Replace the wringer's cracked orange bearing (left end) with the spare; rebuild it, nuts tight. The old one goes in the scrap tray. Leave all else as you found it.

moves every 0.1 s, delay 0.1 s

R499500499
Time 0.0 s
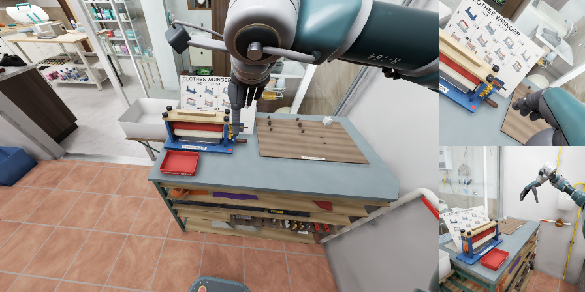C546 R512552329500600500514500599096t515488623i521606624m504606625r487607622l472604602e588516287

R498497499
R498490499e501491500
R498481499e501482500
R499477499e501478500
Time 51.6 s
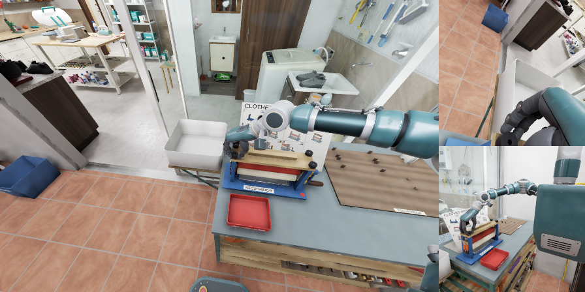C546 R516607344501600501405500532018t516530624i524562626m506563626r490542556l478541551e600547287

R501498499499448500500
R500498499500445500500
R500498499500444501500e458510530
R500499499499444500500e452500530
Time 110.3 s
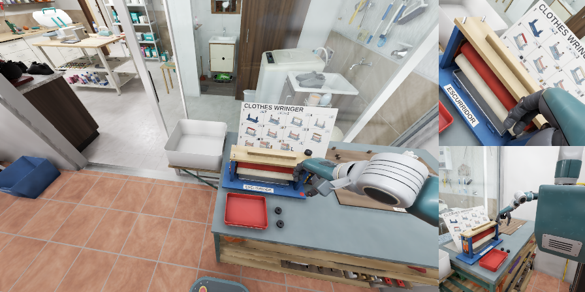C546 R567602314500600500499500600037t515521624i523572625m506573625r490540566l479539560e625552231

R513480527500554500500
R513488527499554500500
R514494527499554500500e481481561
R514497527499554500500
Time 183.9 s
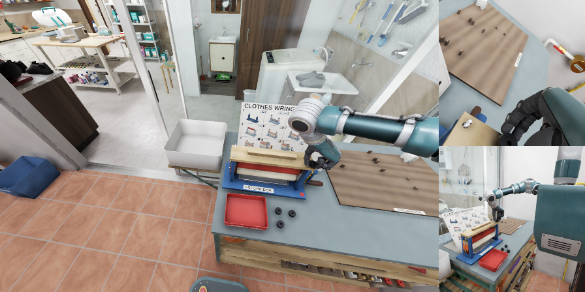C546 R584607334500600500600500491020t515528625i524563626m506562625r490540566l478539559e609537274

R498498500501451500500t500510497i499493498m500497498l501500497
R499498499501447500500i499493498r500500497e525506455
R499498499501446500500t501510497m500496498r500500497l501500497
R498498499501446499500t502512497i499492498
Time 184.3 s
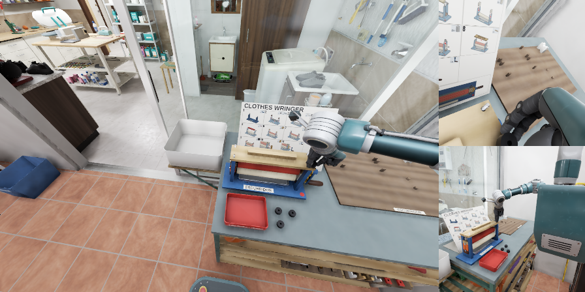C546 R584607334500600499582500557018t515529624i524563626m506562625r490540562l479539556e618539257

R499498499501446500500t502513496r500500497l500500498e517514450
R499498499501449500500l500500498
R499497499501453500500i498491497r500501497l500500498
R499497500501457500500m500496498l500501498
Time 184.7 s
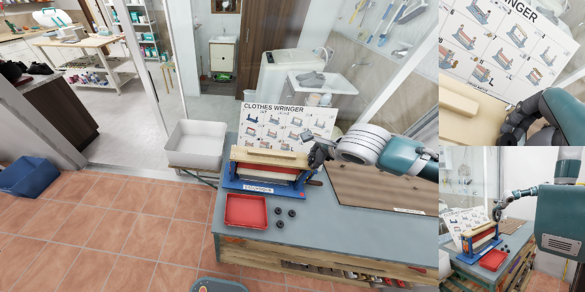C546 R584607334500600499522500598017t515530624i525563626m506562625r491540559l479539553e624544241

R499497500501459500500
R499497500501461500500r499501499
R499497500500462500500
R499497500500462500500t500513496m500496499r499501499l500501499
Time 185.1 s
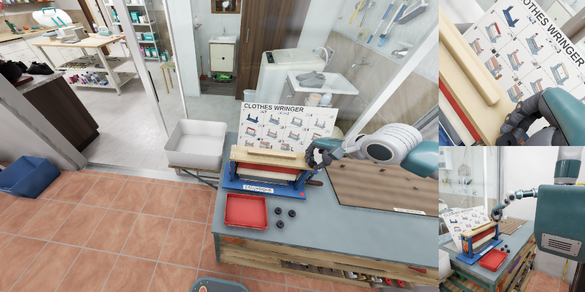C546 R584607334501600500465500594018t516530624i524562626m506562624r490541557l479540552e624546238

R499498500500460500500
R499498499500457501500
R499498499499453500500t498513497r500502499
R498498500499449500500
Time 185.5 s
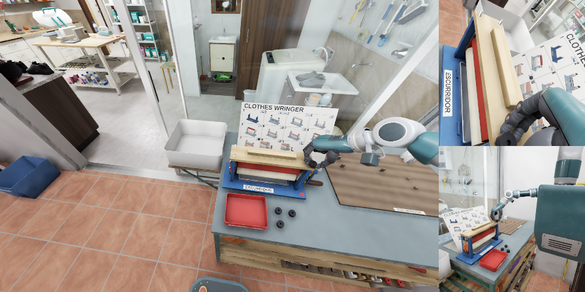C546 R584607334501600500419500559017t517530624i524563626m506562625r490542556l478541551e623547246

R498498500499446500500
R498498499499445501500
R498499499499445500500e479500548
R498499499499445500500
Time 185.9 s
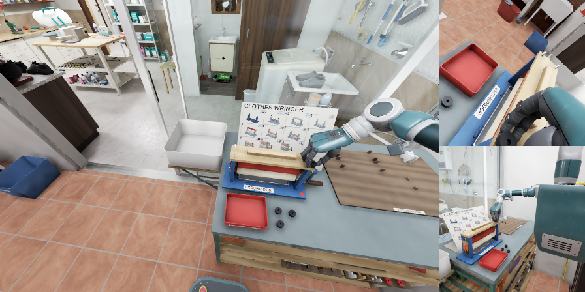C546 R584607334500600501401500487017t516531624i524563626m506562625r490543556l478541551e617548264

R498499499499445499500e474497544
R498499499499445499500
R498499499499445499500
R498499499499446499500e478496527
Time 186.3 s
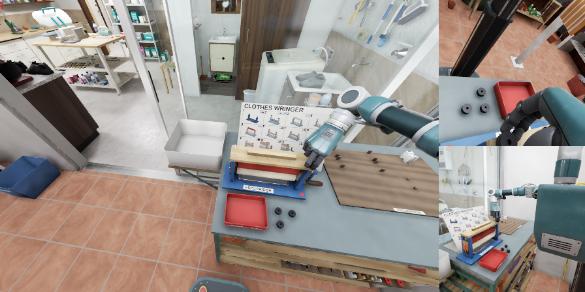C546 R584607334500600501438501421017t516531624i524563626m506563625r490543556l478541551e608547279

R498499499499446499500
R498499499500445498500e484485516
R498499499500446498500
R498499499499462498500
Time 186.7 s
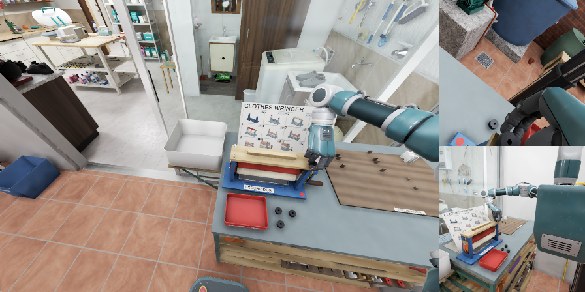C546 R584606334499600501510501401017t515531624i524563626m506563625r490543556l478541551e602542284

R498499499499483499500
hold
hold
R498499499500506499500t500507498i499494498m500497499
